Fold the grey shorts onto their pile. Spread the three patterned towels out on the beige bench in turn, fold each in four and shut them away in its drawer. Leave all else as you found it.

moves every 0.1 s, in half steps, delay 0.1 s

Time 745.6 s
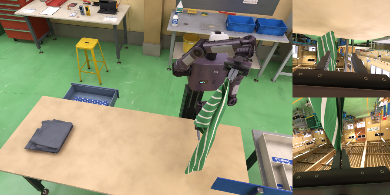C546 R592642410444510418582491443002e588667516 L612824448495538408600500494054e684806538

hold
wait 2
L504498500500502502496
L520498490498512502500
L538498480496522500494
L542498472496526500500
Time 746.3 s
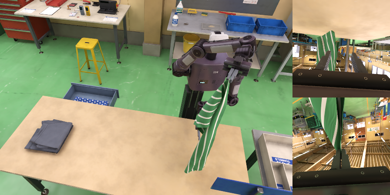C546 R592642410444510418582491443002e588667516 L615824447489537408599500488053e695804537

L540498468498528502500
L532500468498528502500
L524500468496528500496
L516500468496528500500e564456473
L512500468498528502500
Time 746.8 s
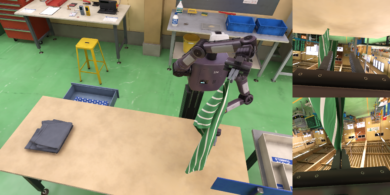C546 R593642410444510418582491443002e588667516 L624824437465534413593500463044e718793532

L506502468498528502500
L500502468498528500497
L492504462498530500500
L484504456496530502500
L480508450498528504500
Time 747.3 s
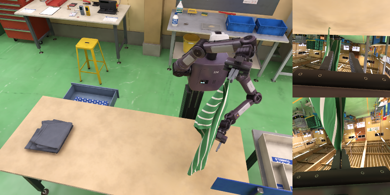C546 R593642410444510418582491443002e588667516 L625825427443531424580500440041e723786524

L476508446498528502496
L474508446496530502500
L474508452496528502500
L478508458498516502500
L478510464
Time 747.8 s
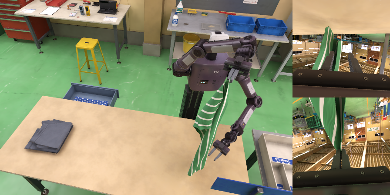C546 R592642410444510418582491443002e588667516 L619827413425528440563500422037e717784512

L474510470
L472508472
L470508476
L468508478
L466510482
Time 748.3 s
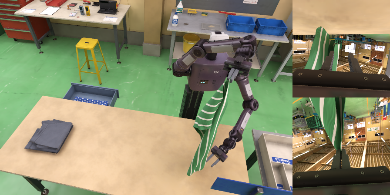C546 R592642410444510418582491443002e588667516 L613830404424527441561500421037e706785504

L462508486
L460508492
L464508496
L478504500
L492500502
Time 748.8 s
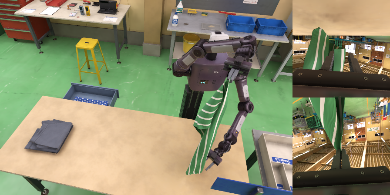C546 R592642410444510418582491443002e588667516 L603834400424527441561500421037e695785500

L500498502
hold
hold
hold
hold
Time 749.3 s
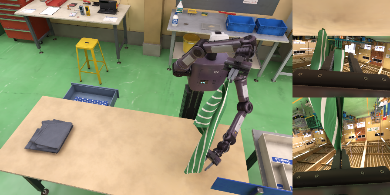C546 R592642410444510418582491443002e588667516 L602834400424527441561500421037e694785500

hold
hold
hold
hold
hold
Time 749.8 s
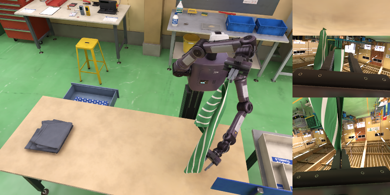C546 R592642410444510418582491443002e588667516 L602834400424527441561500421037e694785500

hold
hold
hold
hold
hold
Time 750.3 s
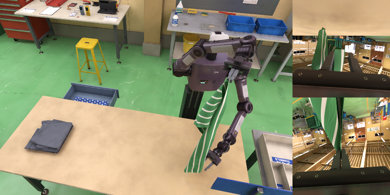C546 R592642410444510418582491443002e588667516 L602834400424527441561500421037e694785500

hold
hold
hold
hold
hold
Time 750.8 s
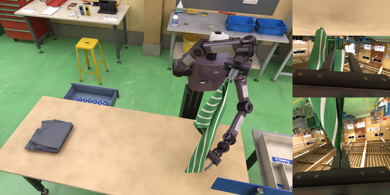C546 R592642410444510418582491443002e588667516 L602834400424527441561500421037e694785500

hold
hold
hold
hold
hold
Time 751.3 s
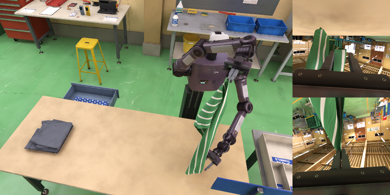C546 R592642410444510418582491443002e588667516 L602834400424527441561500421037e694785500

hold
hold
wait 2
L502498504
L514496510500496500500
L526496518500492500500e530504516
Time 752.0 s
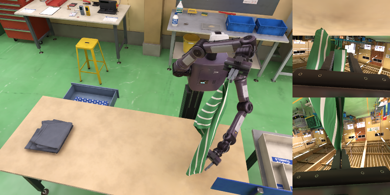C546 R592642410444510418582491443002e588667516 L603833400425527440562500422037e696786501

L530496522500490500500
L528494524500490500500
L522494522500488500500
L518496524500488500500
L514496522498482500500
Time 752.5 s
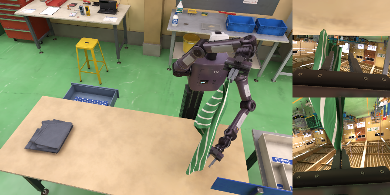C546 R593642410444510418582491443002e588667516 L610833406430528434569500428037e704788506

L512496520498474500503
L510496522500470500500
L508496524500470500500
L504496524500470500500
L502498522500470500500
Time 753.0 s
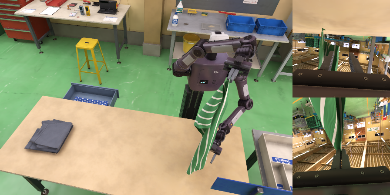C546 R592642410444510418582491443002e588667516 L613832412452528417586500450040e703795518

L500498514500482500500
L498498506
hold
hold
hold
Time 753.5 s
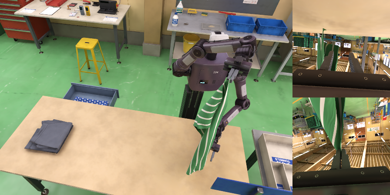C546 R592642410444510418582491443002e588667516 L614832413458528413590500457040e701797520

hold
hold
hold
hold
hold
hold
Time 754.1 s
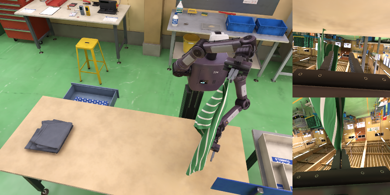C546 R592642410444510418582491443002e588667516 L614832413458528413590500457040e701797520

hold
hold
hold
hold
hold
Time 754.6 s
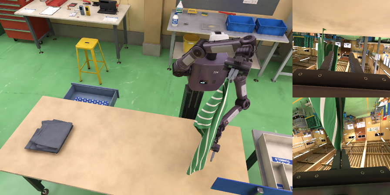C546 R592642410444510418582491443002e588667516 L614832413458528413590500457040e701797520

hold
hold
hold
L494500496498502500500
L486502488
L482502482498504500500
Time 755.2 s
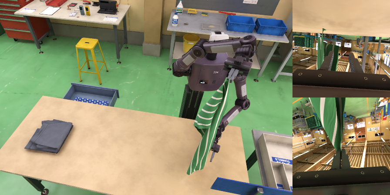C546 R592642410444510418582491443002e588667516 L612832412458527414590500456040e700797519

L484500480498504500497
L486502478498504500500
L484502478498502502500
L484502476498502502500
L482502474
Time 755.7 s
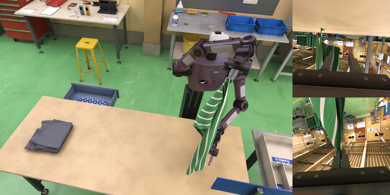C546 R592642410444510418582491443002e588667516 L608833405454525414588500453037e694796514

L482502472e472488472
L482502476498502500500
L490500484
L498500496500500500500
hold
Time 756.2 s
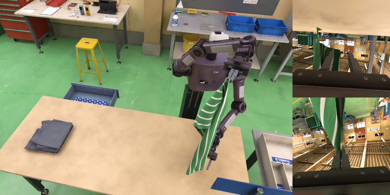C546 R592642410444510418582491443002e588667516 L605834399454524415588500452037e689794510

hold
hold
hold
hold
hold
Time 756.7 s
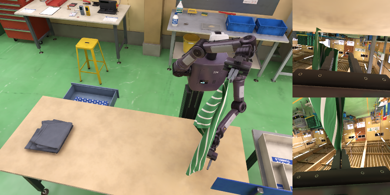C546 R592642410444510418582491443002e588667516 L605834399454524415588500452037e689794510

hold
hold
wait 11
L498498504500500500463
hold
L500498502
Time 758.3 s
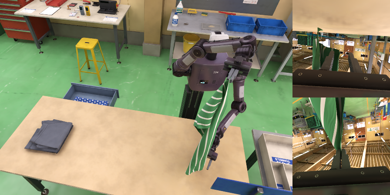C546 R592642410444510418582491443002e588667516 L605834399454524415588500452037e689794510

hold
hold
hold
hold
hold
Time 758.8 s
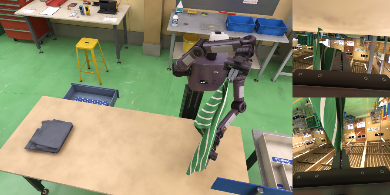C546 R592642410444510418582491443002e588667516 L605834399454524415588500452002e689794510

hold
hold
hold
hold
hold
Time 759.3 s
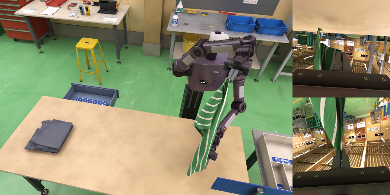C546 R592642410444510418582491443002e588667516 L605834399454524415588500452002e689794510

hold
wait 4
B500498500
B499494499
B497487497
B496479495
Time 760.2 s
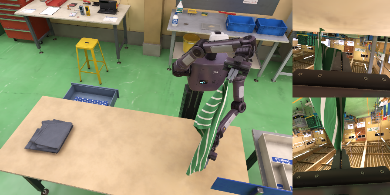C546 R591642410444510418582492443002e587667517 L604834400454524415588500452002e688794510

B495471494
B494465492
B493459491
B492453490
B491448489
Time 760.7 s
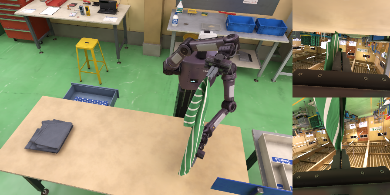C546 R564642415441510420580491440002e562667522 L576834404451524416586500449002e664794511

B490445488
B489441487
B489438486
B489436486
L498498502 B488434486
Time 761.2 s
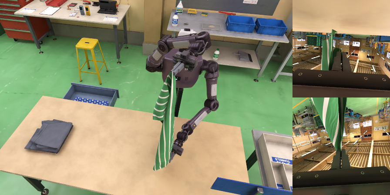C546 R523642425437510423577491436002e527667531 L535834413447524419584500445002e627794515

B488434486
B488435486
B488437486
B489438486
B490441487
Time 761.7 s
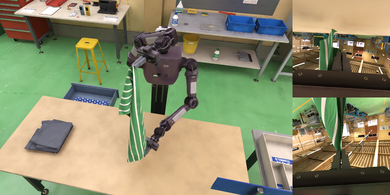C546 R483642436434510426574491433002e497667540 L494834423443524422581500441002e596794521

B490445488
B491450489
B492455490
B493461492
B494467493
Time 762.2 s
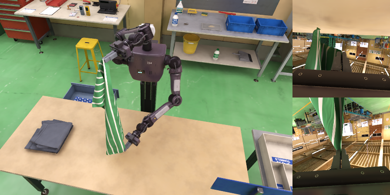C546 R448642447430510429571491430002e466667551 L459834434440524424578500438002e564794527

B496473494
B497480495
B498488497
B499495499
hold
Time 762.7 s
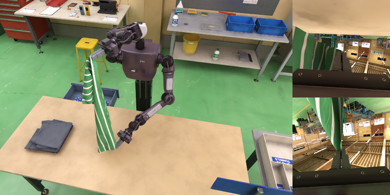C546 R434642452429510430569491428002e452667557 L445834439438524425577500436002e550794530

hold
hold
hold
hold
hold
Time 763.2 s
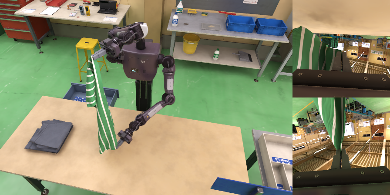C546 R436642451429510430569491428002e452667557 L446834439438524425577500436002e550794530

hold
hold
hold
hold
hold
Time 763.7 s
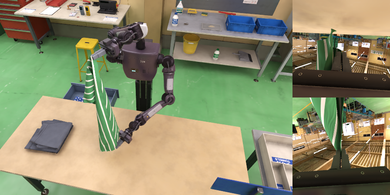C546 R436642452429510430569491428002e452667557 L446834439438524425577500436002e550794530

hold
hold
hold
hold
hold
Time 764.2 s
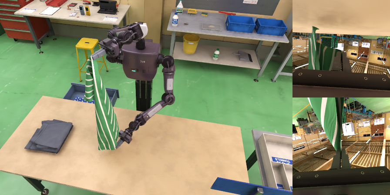C546 R436642452429510430569491428002e452667557 L446834439438524425577500436002e550794530

hold
hold
hold
hold
hold
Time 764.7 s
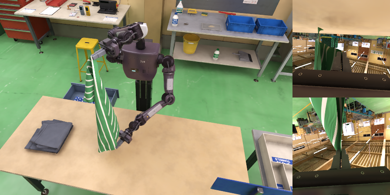C546 R436642452429510430569491428002e452667557 L446834439438524425577500436002e550794530

hold
hold
hold
hold
hold
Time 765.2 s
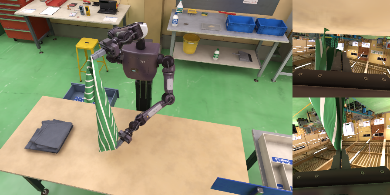C546 R436642452429510430569491428002e452667557 L446834439438524425577500436002e550794530

hold
hold
hold
hold
hold
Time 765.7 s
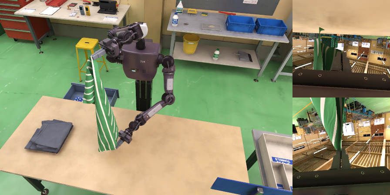C546 R436642452429510430569491428002e452667557 L446834439438524425577500436002e550794530

hold
hold
hold
hold
hold
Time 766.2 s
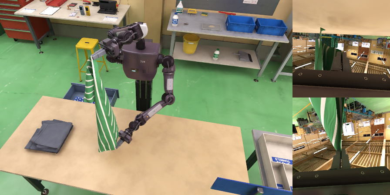C546 R436642452429510430569491428002e452667557 L446834439438524425577500436002e550794530

hold
hold
hold
hold
hold
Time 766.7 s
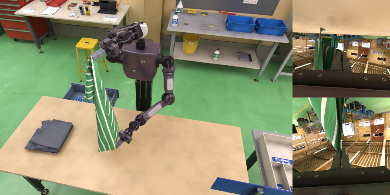C546 R436642452429510430569491428002e452667557 L446834439438524425577500436002e550794530

hold
hold
hold
hold
hold
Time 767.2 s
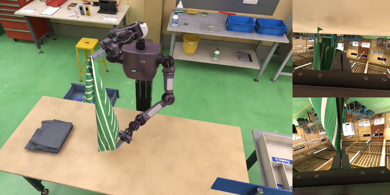C546 R436642452429510430569491428002e452667557 L446834439438524425577500436002e550794530

hold
hold
hold
hold
hold
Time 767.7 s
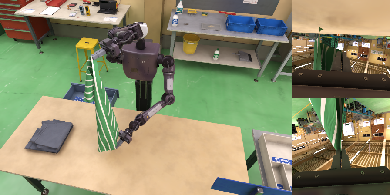C546 R436642452429510430569491428002e452667557 L446834439438524425577500436002e550794530

hold
hold
hold
hold
R476502504501494496500 L530492509497498493500
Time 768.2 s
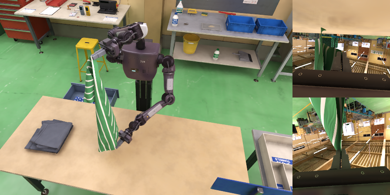C546 R436642452429510430569491428002e452667557 L446834439438524425577500436002e550794530

R456504506501488494500e425480514 L561488513495498487500
R449506510500486492500e414482518 L572486515493498485500
R449508510502486489500 L570482513493498485500
R451512509502486489500 L571480509493496483500
R454516507502486491500 L574478504493496483500
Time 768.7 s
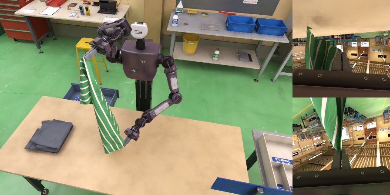C546 R424644453438516423576487436002e435663562 L463831441443528423578487438002e565793533

R453518509502486491500 L574476504495498485500
R453516511502488491500 L571474501495498485500e559472501
R452520515502490489500e425516510 L571474499494498481500e557466497
R452524517502490487500 L573472498494500479500
R448530516503492485500 L576468494496500478500
